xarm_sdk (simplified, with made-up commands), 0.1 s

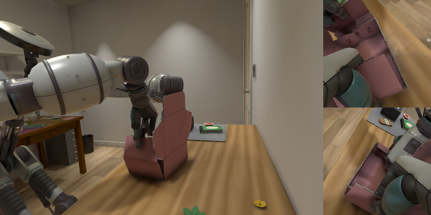R 747 -125 129, -4 -27 -96, 19 94 -27, 0, tips 21 42 154, 26 59 153, 9 56 79. L 779 65 56, 1 40 -91, 4 91 40, 1, tips 16 -33 153, 29 -53 151, 7 -56 138. Base. Camera 1033 -727 351, -32 93 -16, 95 32 -6
right.set_servo_cartesian([747.4, -125.2, 129.3, -164.3, 0.5, 168.7])
right.set_gripper_position(0)
right.move_thumb(21.5, 41.9, 154.2)
right.move_index(25.9, 59.4, 153.4)
right.move_middle(8.8, 55.7, 78.8)
left.set_servo_cartesian([778.8, 64.5, 55.9, 156.2, -0.4, 177.4])
left.set_gripper_position(9)
left.move_thumb(15.9, -32.8, 152.7)
left.move_index(28.9, -53.1, 151.4)
left.move_middle(7.2, -55.8, 137.6)
base.move(0.0, 0.0, 0.0)

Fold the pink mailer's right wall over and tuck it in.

right.set_servo_cartesian([739.6, -163.2, 118.5, -168.4, 0.7, 168.6])
right.move_thumb(23.9, 64.2, 146.8)
right.move_index(26.8, 52.2, 150.4)
right.move_middle(8.8, 54.9, 79.4)
left.set_servo_cartesian([779.0, 64.1, 54.9, 154.9, 0.0, 177.6])
left.set_gripper_position(1)
left.move_thumb(23.8, -65.3, 143.1)
left.move_index(28.0, -38.1, 143.2)
left.move_middle(6.9, -51.2, 135.7)
base.move(-0.1, 0.1, 0.0)
